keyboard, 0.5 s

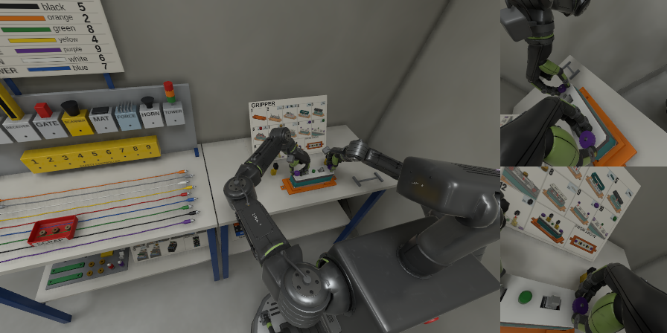R 421 720 708, 2 100 0, 7 -1 100, 20, tips 14 28 125, 24 63 126, 6 64 126, -9 41 58, -21 41 52. L 258 720 661, 1 100 -2, -99 1 -13, 20, tips 16 -27 125, 24 -62 126, 6 -62 125, -9 -40 59, -21 -40 53. Base. Camera 815, 5 72 69, 100 -7 0

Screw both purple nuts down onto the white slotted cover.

R> f1 k1 q40 z8 thumb 0 -5 0 index 0 5 0 middle 0 5 0 ring 0 -1 0 little 0 -1 0 L> a1 r1 s1 q40 j1 z8 thumb -1 4 0 index 0 -8 0 middle 0 -6 0 ring 0 0 1 little 0 1 1
